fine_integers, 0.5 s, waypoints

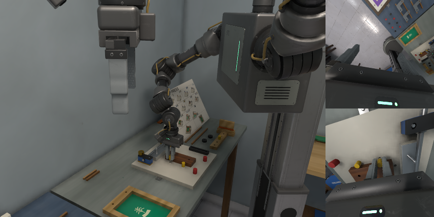R 311 -213 49, 0 0 -100, 85 -53 0, 15. L 428 478 586, 0 0 -100, 0 -100 0, 110. Base. Camera 381 856 703, -3 -93 -36, -100 2 2
31135,-21345,4921,-27426,-15304,-23,1460,42766,47756,58636,31407,0,-7,11000,0,0,0

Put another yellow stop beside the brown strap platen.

31135,-21345,4321,-27426,-15300,-43,0,42693,47748,58675,31408,-1,-1,11000,12,-4,1
